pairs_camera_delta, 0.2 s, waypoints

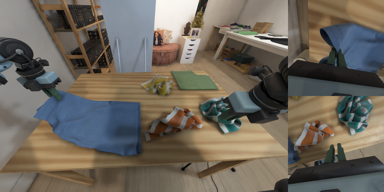R 283 72 329, 1 53 85, 100 3 -2, 11. L -401 9 442, 4 73 68, 100 -5 0, 7. Base. Head -6 43. Camera 717, 0 -73 -68

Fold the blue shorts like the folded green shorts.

R: position x=+0 y=+0 z=+0 | L: position x=+24 y=-17 z=-14 rotation rx=-0.5 ry=-0.5 rz=+0.6 grip=-1 | base forward=+0 left=+0 turn_left=+0.0
